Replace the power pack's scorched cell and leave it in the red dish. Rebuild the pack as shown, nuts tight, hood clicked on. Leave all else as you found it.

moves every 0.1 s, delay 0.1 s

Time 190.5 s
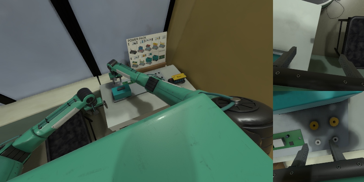C557 R454676395501600500406500465053e529613339 L430665318500600499408500460110e370615248

R501510501500499501500
R502513501
R502513501
R501508500
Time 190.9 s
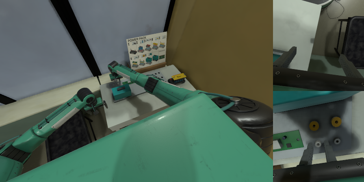C557 R454682396500600499407500464028e527614338 L430665318500600499408500460110e370615248

hold
hold
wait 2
R502499499
R503499500
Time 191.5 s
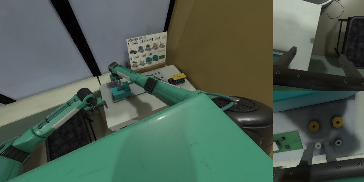C557 R455683396500600500407500464028e527614338 L430665318500600499408500460110e370615248

hold
hold
hold
R501499499500500500472
hold
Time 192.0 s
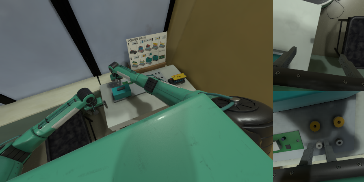C557 R455683396500600500407500464028e528614338 L430665318500600499408500460110e370615248

hold
hold
R501493499
R502483499e504495506
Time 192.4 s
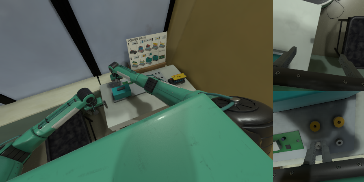C557 R455681396500600500407500464015e528614339 L430665318500600499408500460110e370615248

R512474500e517497509
R530470501e533501509
R546470502500501500500
R556473502
